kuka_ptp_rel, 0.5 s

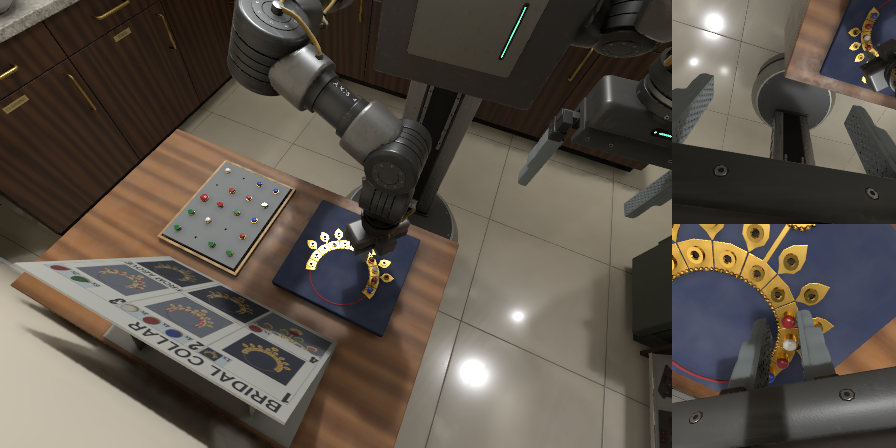R joints 96 3 -111 90 -70 6 131, 507 -36 58, 0 -1 -100, -72 69 0, 23. L joints 142 18 -122 97 -72 46 163, 501 181 382, 0 0 -100, 0 -100 0, 110. Torso joints 688. Base. Camera 826 -6 679, -49 -17 -85, -37 93 3

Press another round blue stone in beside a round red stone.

R: PTP_REL {A1 3.82, A2 15.21, A3 -0.83, A4 18.53, A5 -0.02, A6 -2.71, A7 -1.06}
R: GRIP(26.8)
L: PTP_REL {A1 0.08, A2 0.07, A3 -0.13, A4 -0.15, A5 -0.06, A6 0.12, A7 -0.28}
SET_torso({t1 -1.1})
